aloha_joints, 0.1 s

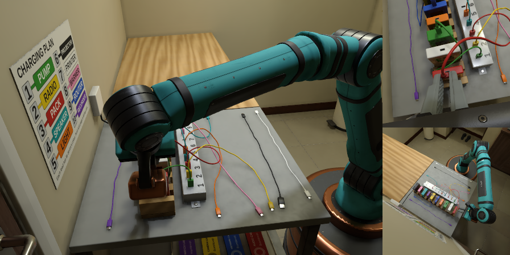R joints -26 25 67 -32 102 -67, 829 237 989, 0 -58 -81, -100 0 0, 11. Base. Camera 774 774 1399, -6 -85 -53, -99 10 -4
[-0.446, 0.444, 1.175, -0.567, 1.778, -1.172, 0.10, 0.000, 0.000, 0.000]

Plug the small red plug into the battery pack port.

[-0.446, 0.446, 1.224, -0.566, 1.733, -1.144, 0.00, 0.000, 0.000, 0.000]
